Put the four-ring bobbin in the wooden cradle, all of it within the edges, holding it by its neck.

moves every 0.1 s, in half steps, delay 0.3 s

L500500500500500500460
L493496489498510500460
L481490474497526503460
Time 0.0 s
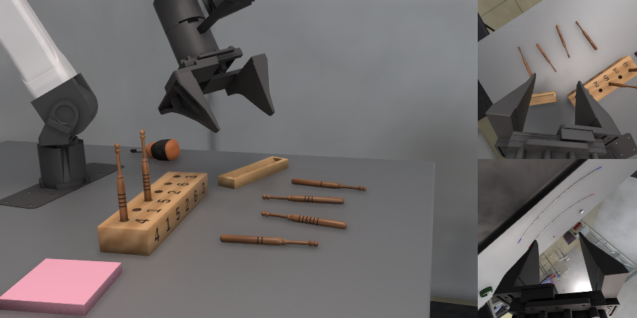C515 R432530265569571512538450578075 L500533416537584460414514451075

L471484458497542505471
L462480446496556507500
L458476438495564505500
L454478439493566506500
L452480440493568506500
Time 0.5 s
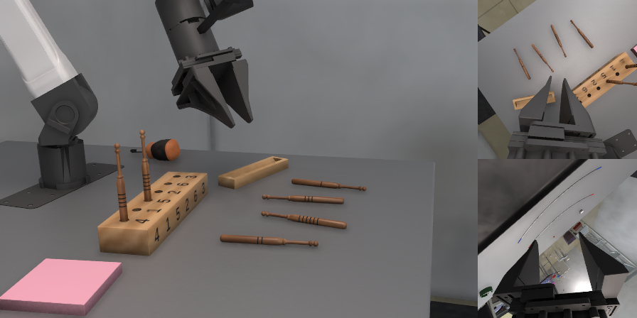C515 R432530265569571512538450578075 L498533414533584457410513458021

L450480442494568508500
L452478442493568506500
L453476444493568506500
L453478446493568506500
L454480450494566508500
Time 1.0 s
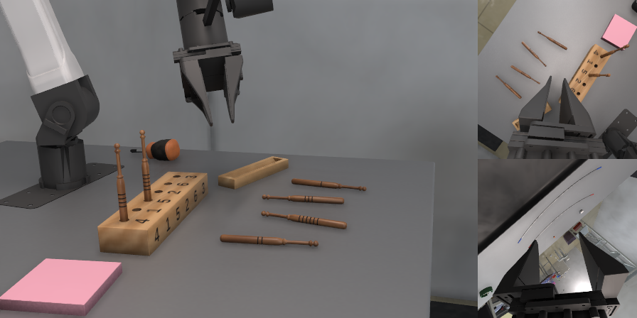C515 R432530265569571512538450578075 L493531404512584448401510492021

L453482452494566508500
L454484456492564508500
L453484460492564508500
L456484464494564508500
L457488469496564507500
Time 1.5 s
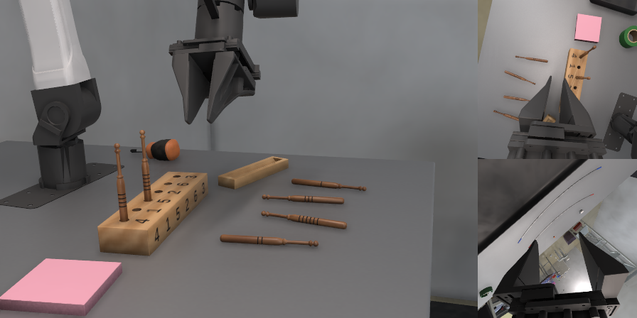C515 R432530265569571512538450578075 L486528395489584446405507529021

L459492475500564506500
L456500482502564508500
L455506486502566508500
L457514492504564507500
L462520495504558509500
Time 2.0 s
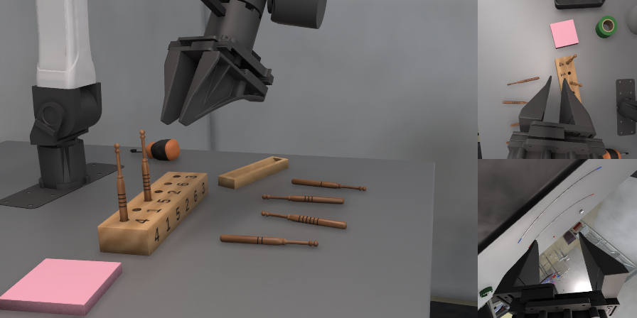C515 R432530265569571512538450578075 L481527388469582452421505561021

L469520500504548507500
L476520502504536507500
L483514504503526505500
L491508504
L495504503
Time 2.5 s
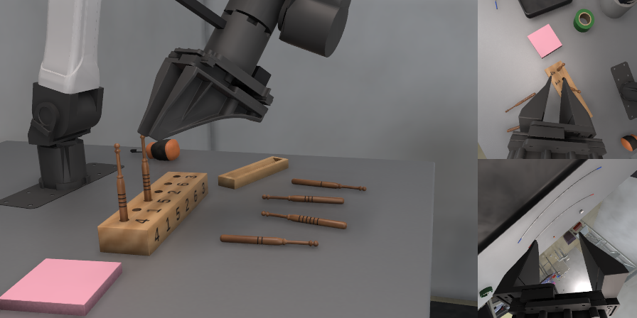C515 R432530265569571512538450578075 L474530384452580465444502583021

hold
hold
L488508486496500501500
L481514474491496498500
L472522470489494499500
L470526472
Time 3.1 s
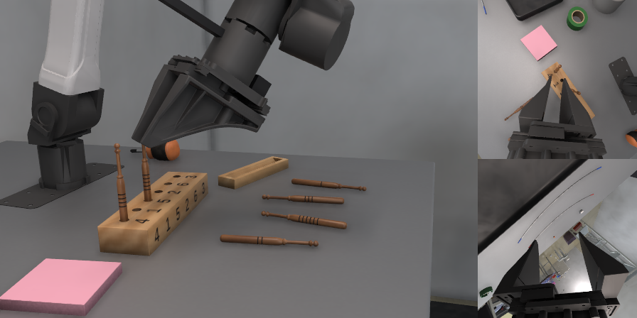C515 R432530265569571512538450578075 L473531384449580468449501586021

L482516478491494496500
L493508481
L498506484493496496500
L495504489495498497500
hold
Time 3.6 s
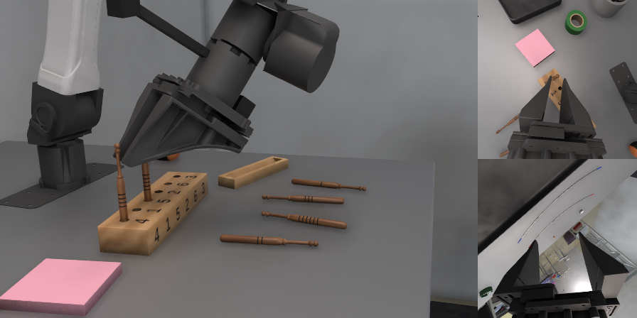C515 R432530265569571512538450578075 L468535382446578468449501586021

hold
L496498493
hold
L496498493496498499478
hold
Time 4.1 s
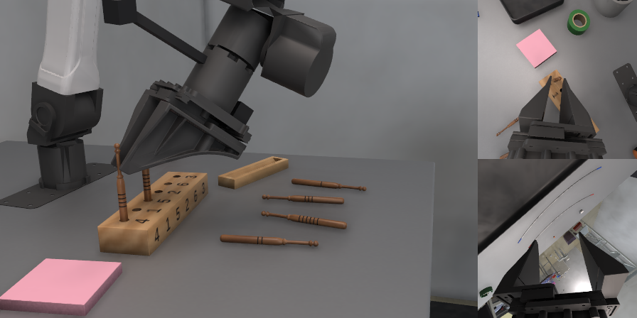C515 R432530265569571512538450578075 L468537381447578467449502586021

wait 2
L497494495
L498478500498500499500
L500458506500500498500
L505444511503498497500
L509436512507496494500
L509438510510498483500
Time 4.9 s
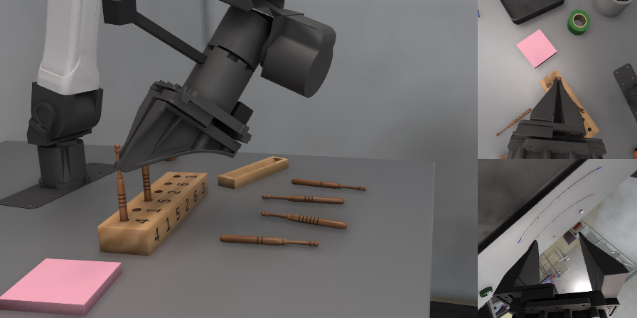C515 R432530265569571512538450578075 L468537381447578466448502586002

L511450512513496470500
L525464516516494459500
L541474523516490449500
L555486538521488443500
L567500553526484440500
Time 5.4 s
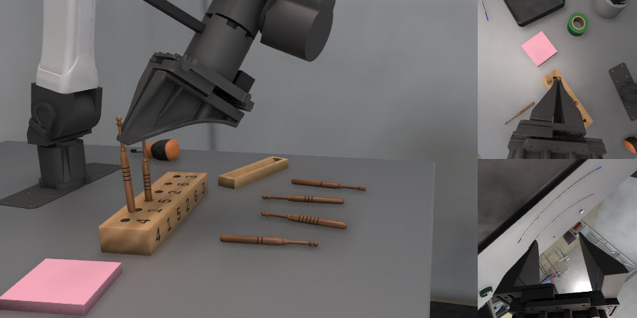C515 R432530265569571512538450578075 L469529382452582468448503585002

L579510569530480439500
L585518584535478442500
L584524598538480445500
L581528608541482450500
L578528612544484452500
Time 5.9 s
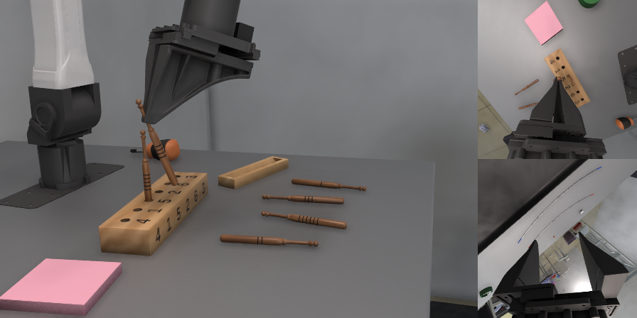C515 R432530265569571512538450578075 L477527389480595475444510583002

L572528616546484453500
L569526619548484453500
L566524622548484453500
L564522624548484455500
L562520625548482455500
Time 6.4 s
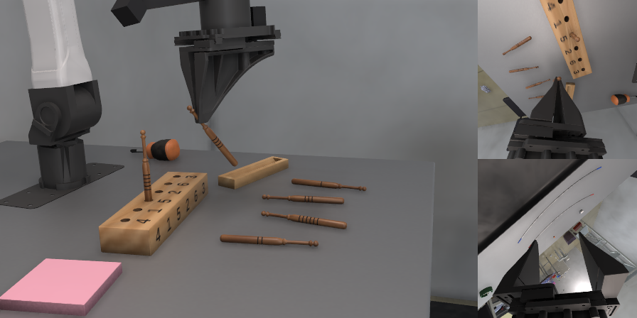C515 R432530265569571512538450578075 L488531406505600496437506577002

L560520617547482455500
L555522606547482455500
L548524583541482457500
L539528558533484461500
L530526536525488467500
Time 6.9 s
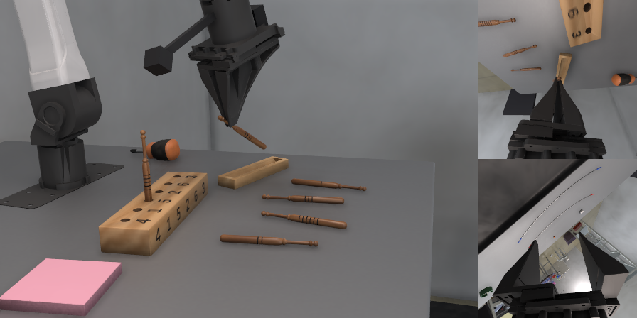C515 R432530265569571512538450578075 L496537426524594523429501571002

L521522517518490473500
L516510506
L513502501506496484500
hold
L509494504
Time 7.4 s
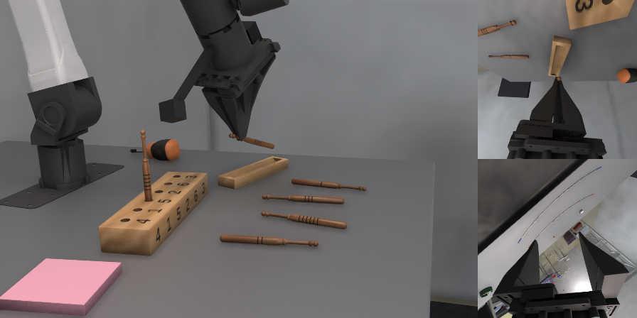C515 R432530265569571512538450578075 L499543434534585540425499566002

hold
hold
L506510499498500490508
L507526494494502491500
L504542493495502495500
L502548493496502499500
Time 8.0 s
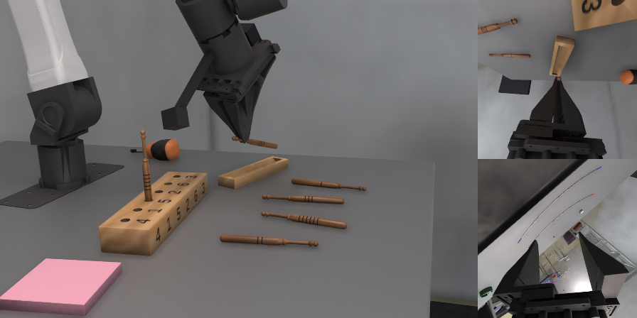C515 R432530265569571512538450578075 L500544434536583542425500566002

L506546490498500499500
L506546490501498496500
L500548492503498497500
L496544493503498497508
L497538495502498500500
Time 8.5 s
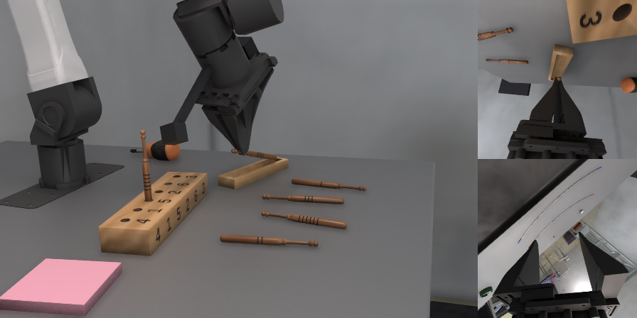C515 R432530265569571512538450578075 L499549434537583541425501566002

L495528497
L495520497
hold
hold
L496514499499500502500
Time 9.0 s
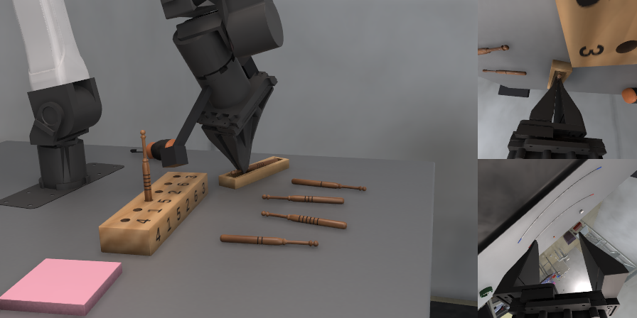C515 R432530265569571512538450578075 L499554433537583542425501566003

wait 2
L495514497499500502510
L495514497499500502506
L488516495497502505497
L488498495498502507500
L491474498499500504503
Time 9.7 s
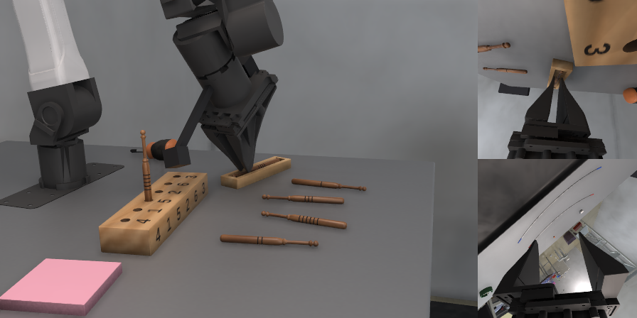C515 R432530265569571512538450578075 L500554433539581543424502565012

L496456499499500502500
L500442498498500500500
L505446497
hold
L498476499
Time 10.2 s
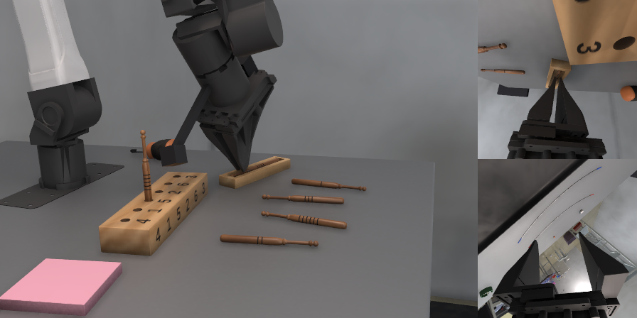C515 R432530265569571512538450578075 L498553434537582543424499565007

hold
hold
hold
hold
hold
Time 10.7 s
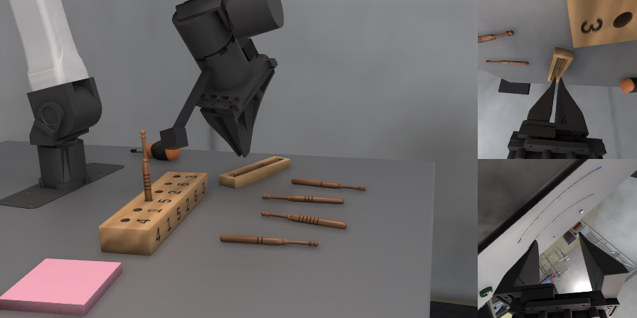C515 R432530265569571512538450578075 L499548434537582543424500565007

L490464494500500500540
L481440490502498501540
L478416485502496500540
L481402480501496496500
L485406483500496494500
L487422489500498494500
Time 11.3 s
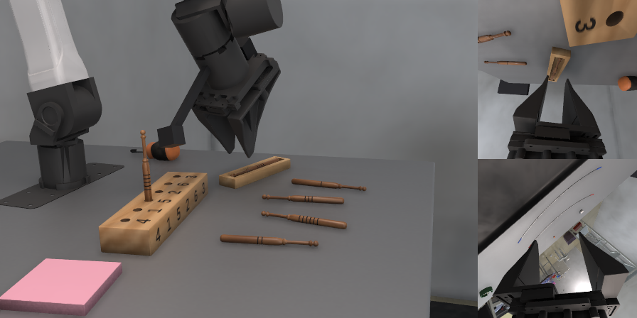C515 R432530265569571512538450578075 L498547433536583544425498566042

L487444497
hold
hold
hold
hold
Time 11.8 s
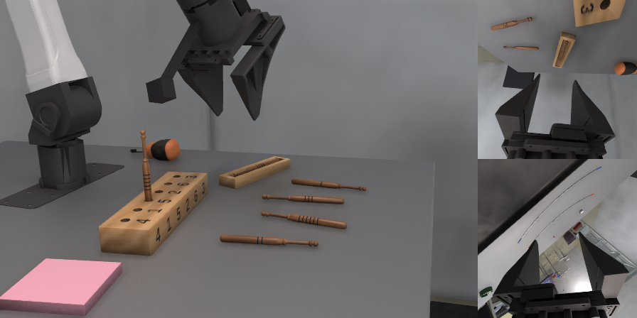C515 R432530265569571512538450578075 L497533429539582542425502566060

hold
L502480501500498494500
hold
hold
hold
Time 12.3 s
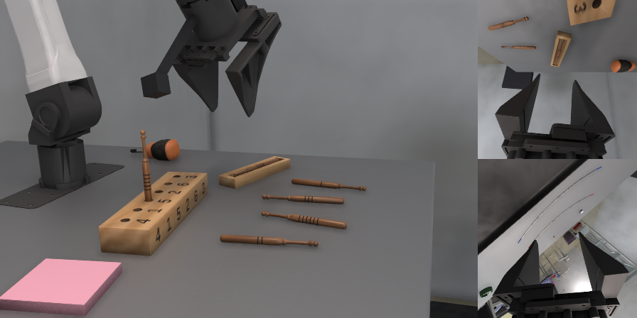C515 R432530265569571512538450578075 L496533429537582543425500566060

hold
hold
hold
hold
hold
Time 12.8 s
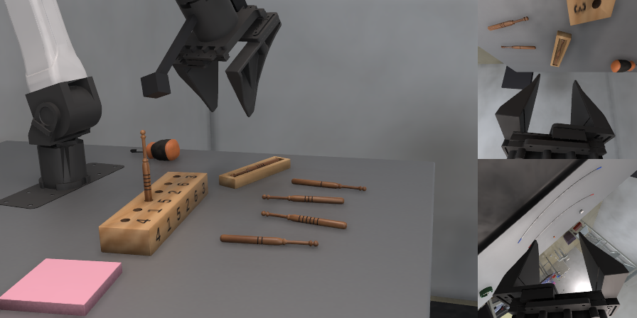C515 R432530265569571512538450578075 L496533429537582543425500566060

hold
hold
hold
hold
hold
hold
hold
hold
hold
hold
hold
hold
hold
hold
hold
hold
hold
hold
hold
hold
hold
hold
hold
hold
hold
hold
hold
hold
hold
hold
hold
hold
hold
hold
hold
hold
hold
hold
hold
hold
hold
hold
hold
hold
hold
hold
hold
hold
hold
hold
L502482501
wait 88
done
